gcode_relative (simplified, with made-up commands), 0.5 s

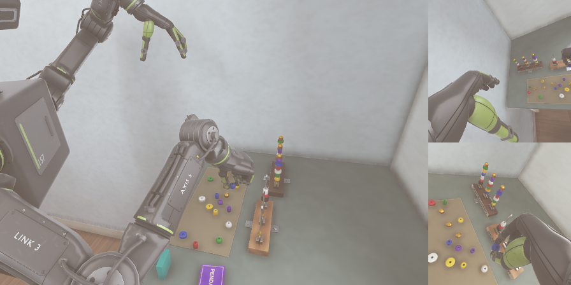R 557 -120 134, -4 17 -98, 98 17 -1, 5, tips 15 32 125, 16 60 126, 6 44 70, -10 40 62, -21 39 56. L 425 141 438, 0 0 -100, -100 0 0, 96, tips 15 12 123, 21 -106 124, 4 -106 125, -13 -107 122, -28 -104 102. Base. Camera 393 -632 544, 19 86 -47, 97 -24 -4

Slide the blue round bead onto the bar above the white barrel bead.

T1 G91 G1 X87.6 Y7.5 Z34.8 A0.0 B0.0 C0.0 S0.5
T2 G91 G1 X0.1 Y0.4 Z-0.1
